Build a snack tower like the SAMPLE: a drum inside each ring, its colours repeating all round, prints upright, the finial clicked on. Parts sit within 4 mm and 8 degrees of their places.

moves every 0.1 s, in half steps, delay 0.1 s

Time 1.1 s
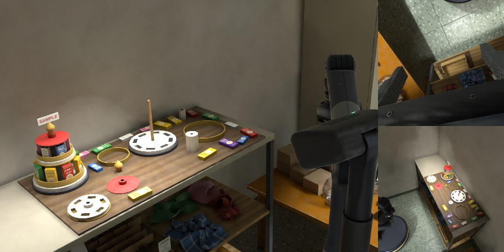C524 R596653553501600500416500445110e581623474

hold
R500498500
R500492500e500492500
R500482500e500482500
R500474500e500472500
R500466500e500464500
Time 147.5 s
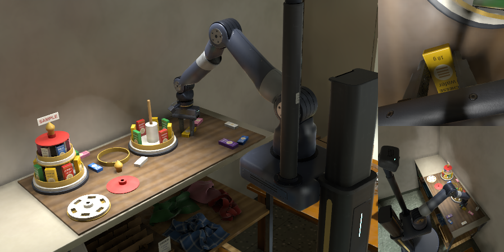C524 R488712706500600500410500544035e529593663

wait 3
R500500500
hold
hold
R502500499
R502500499500500500515
hold
hold
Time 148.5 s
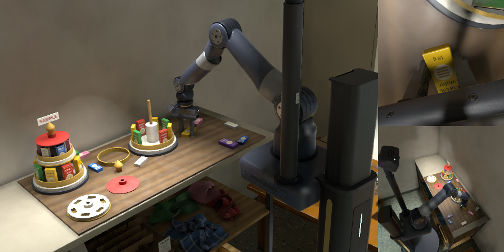C524 R488712706500600500410500544035e528593663

hold
R502496499
R502488499
R502480501498500501500
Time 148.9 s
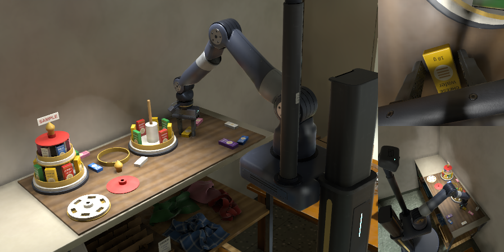C524 R488712706500600500410500544050e528593663

R503470503487504502500
R505466506474508503500
R507470511458510508500
R510480514443510514500
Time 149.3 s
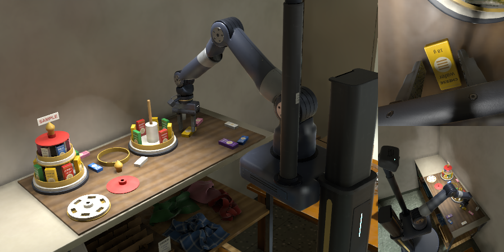C524 R488707707499599490411504546050e531592664

R511486518439506523500
R511490518440502532500
R511492518444500539500
R510496516452498542500
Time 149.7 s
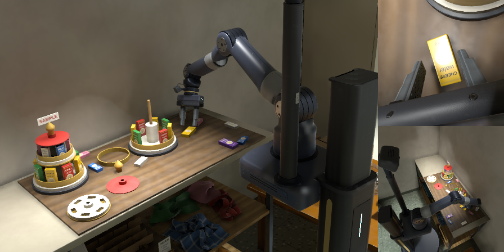C524 R490703711482585450413510547050e537607679

R509500511465496533500
R507502504481496521500
R502502501490498512500
hold
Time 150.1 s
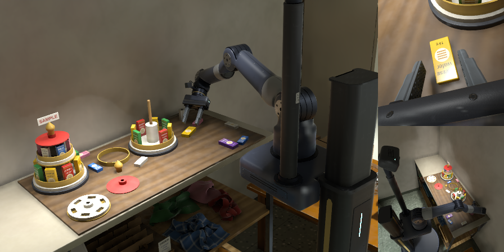C524 R491703714467563430410502544050e542624688

hold
hold
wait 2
R501498496
hold
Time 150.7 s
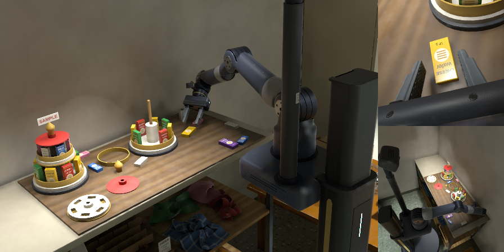C524 R491703714465560428410500544050e543626689

hold
hold
R501508498
R501518498
R502526499
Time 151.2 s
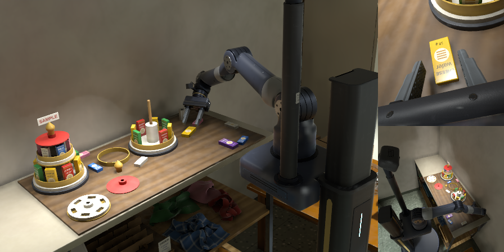C524 R491705713465560428410500544050e542626689

R502526499
R502522501
R500516500
hold
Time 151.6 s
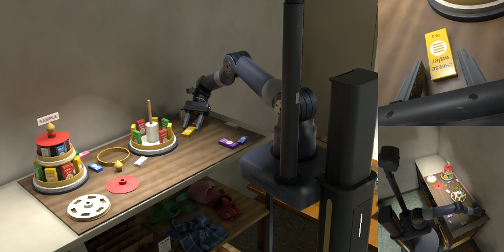C524 R491710714465560428410500544050e542631690

R501500498
hold
hold
R502498499500502500481
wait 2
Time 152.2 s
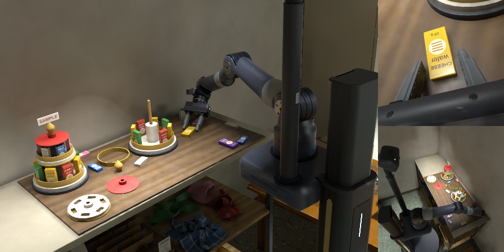C524 R491711714465560428410500544049e542631690

hold
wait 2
R501496498500500500495
R501486498
R502470494
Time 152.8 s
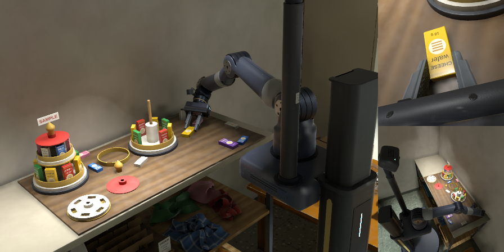C524 R491711714465560428410500544035e542631690

R501444482
R498422464502498501500
R488410444506498500500
R477410430513498498500
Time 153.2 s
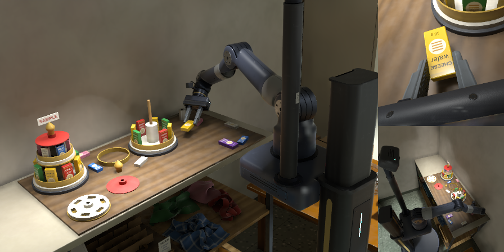C524 R491700710465561429410500544035e542618687

R467418423531496495500
R458426420549494492500
R451434416562490490500
R443442413569488486500
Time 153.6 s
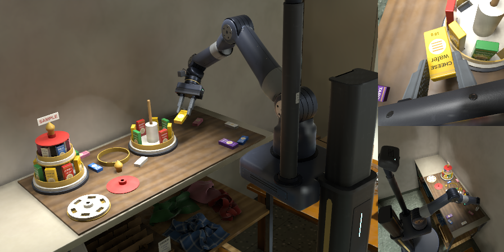C524 R484682694469577444409493541035e540588668

R433454412572486482500
R427468419571484480500
R421494432568484477500
R418516448566486474500
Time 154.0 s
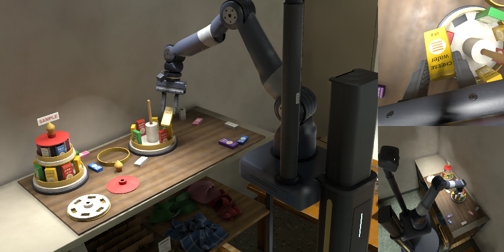C524 R471673677483597483405488527035e537570639

R427546480565486474500
R441562507560486475500
R464556520544490480500
R485538523529494486500
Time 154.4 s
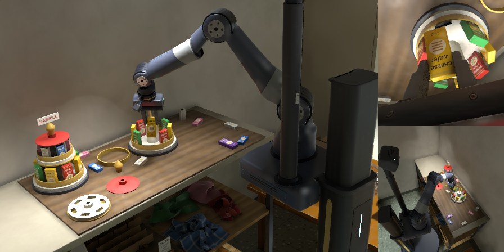C524 R452680669503593535400499510035e519579627

R499520516514498494500
hold
hold
hold
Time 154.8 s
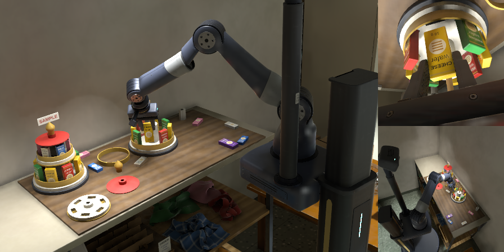C524 R450686672507587548400504507035e513585626

hold
R502498501
R502506501
R502520499
R502530499
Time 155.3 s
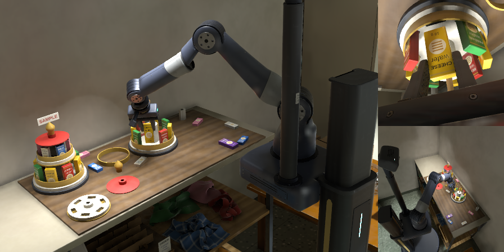C524 R450687672507588548400504508035e512586626

R502528494
R502522494
R501514496
R499508502
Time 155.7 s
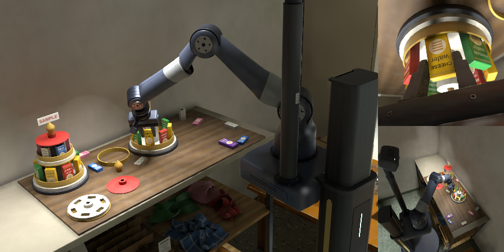C524 R450693671508588548400505508035e510589626

R498504508
R498506508502498501500
R499504502506498502500
R501504496511500504500
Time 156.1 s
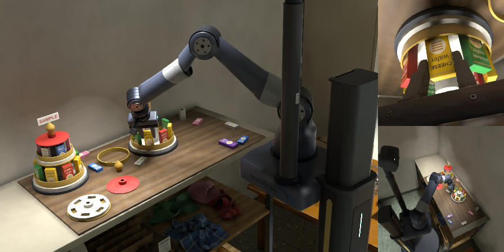C524 R449694672508587548400505507035e509590627

R504506493517500505500
R505508491517500505500
R505504491513500504500
R504502495508500502500
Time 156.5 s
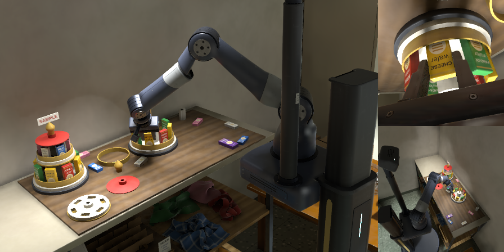C524 R450696670505581558400501507035e508590623

R503502497
hold
hold
R502498501500500500500
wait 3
R502498501500500500513
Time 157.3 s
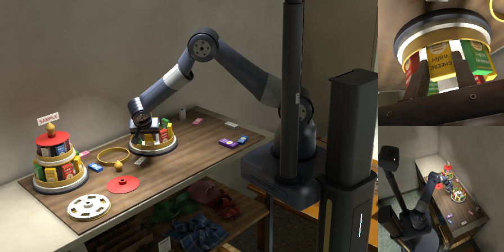C524 R450696670505580560400500507035e508590622

hold
hold
hold
R502496499
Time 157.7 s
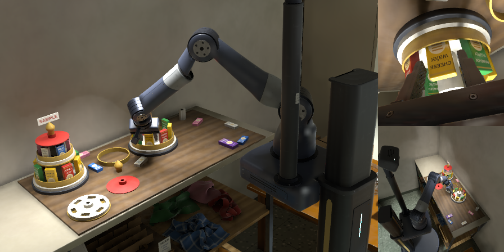C524 R450696670505580560400500507048e508591622

R503488497
R504474495498500501500
R502454492
R500446481494502505500
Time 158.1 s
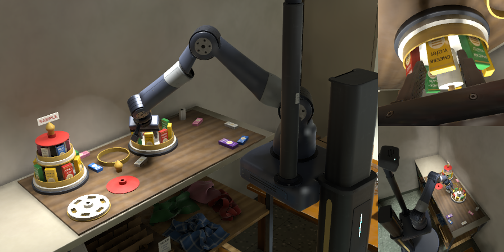C524 R450692669504580559400500507048e509589622

R494452452484506510500
R489464421475508513500
R482478396469510518500
R478492382467510519500
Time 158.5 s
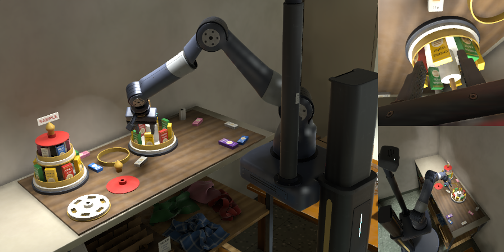C524 R447683656500588548401493512048e514581618

R475502377463512518500
R470508378461512517500
R462512379459512517500
R458514385459512517500
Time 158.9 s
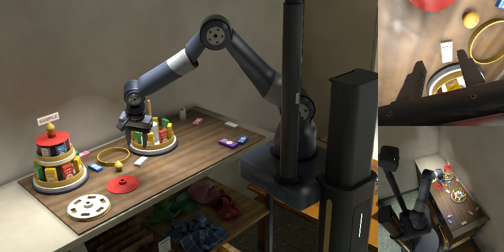C524 R441684630490597523404485524048e517579612

R449518386460514515500
R444520389460514513500
R437524393459512512500
R431526397457512510500
